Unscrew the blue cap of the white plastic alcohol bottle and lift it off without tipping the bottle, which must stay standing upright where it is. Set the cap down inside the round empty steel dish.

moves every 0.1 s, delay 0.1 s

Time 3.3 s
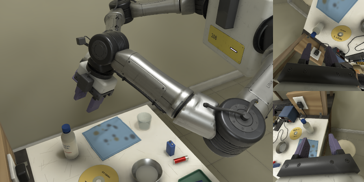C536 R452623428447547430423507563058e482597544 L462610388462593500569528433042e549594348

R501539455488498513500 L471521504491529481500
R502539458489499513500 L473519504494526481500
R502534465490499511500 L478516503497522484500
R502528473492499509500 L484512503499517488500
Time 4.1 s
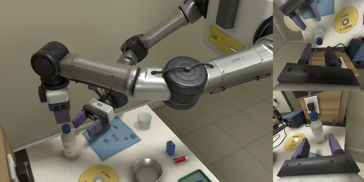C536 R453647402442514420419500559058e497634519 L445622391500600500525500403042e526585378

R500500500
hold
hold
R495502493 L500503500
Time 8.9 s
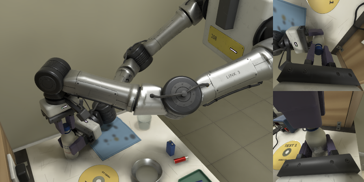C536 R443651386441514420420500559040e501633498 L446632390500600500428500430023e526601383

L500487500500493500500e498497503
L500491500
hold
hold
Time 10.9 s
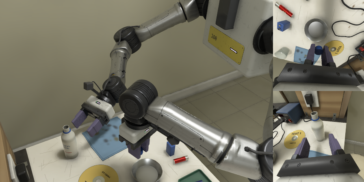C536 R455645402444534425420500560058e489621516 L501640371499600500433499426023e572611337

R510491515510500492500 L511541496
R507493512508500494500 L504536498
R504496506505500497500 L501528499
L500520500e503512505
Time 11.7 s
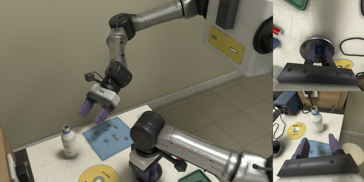C536 R459641408449550430419500559058e484607521 L506661369500600500433500426023e581620338

hold
L500502500500500500510
L500502500500500500507
hold
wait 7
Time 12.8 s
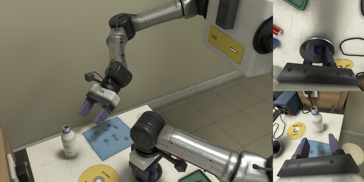C536 R459641408449550430419500559058e484608521 L506662369500600500433499426030e581620338

L500495500
L500486500
L500476500499500502503
L500469500498500505500
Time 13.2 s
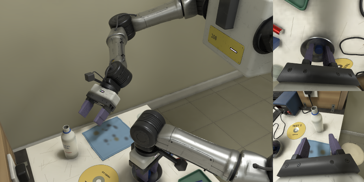C536 R459641408449550430419500559058e484608521 L506659369500600500433500426030e581620337

L501468501496500509510
R500500500 L502471501494500512500
L503474501493500514509
L502475501493500515500e512497495
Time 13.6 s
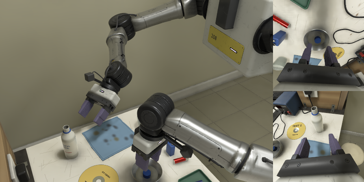C536 R459641408449550430419500559058e484608521 L506645369485599493434484427044e584614334

L502475501493500515507e511508500
L502475501493500515500e510514503
L502477501493500515505e509512503
L502479501494500514500e508509502
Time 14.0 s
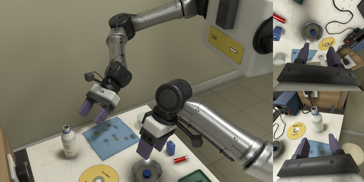C536 R459641408449550430419500559058e484608521 L507635370465592484439465429054e588617334

L502481500495500512503e506506502
L501484500496500509500e504504501
L501489500497500506500e502502501
hold
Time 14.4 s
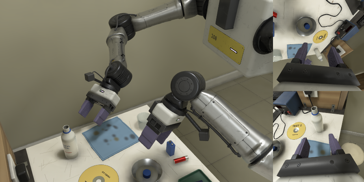C536 R459641408449550430419500559058e484608521 L508627370450583477447449432062e591620334

hold
hold
hold
hold
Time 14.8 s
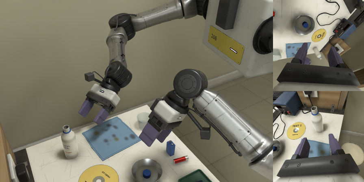C536 R459641408449550430419500559058e484608521 L508626370448582476448447433062e591620334

hold
hold
hold
hold
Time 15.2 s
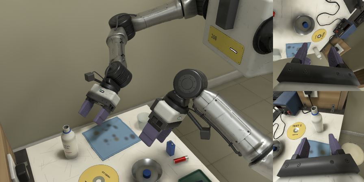C536 R459641408449550430419500559058e484608521 L508626370448582476448447433062e591620334

hold
hold
hold
hold
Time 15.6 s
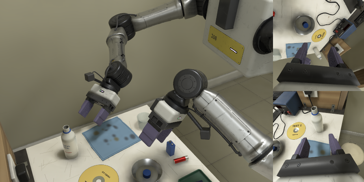C536 R459641408449550430419500559058e484608521 L508626370448582476448447433062e591620334

done
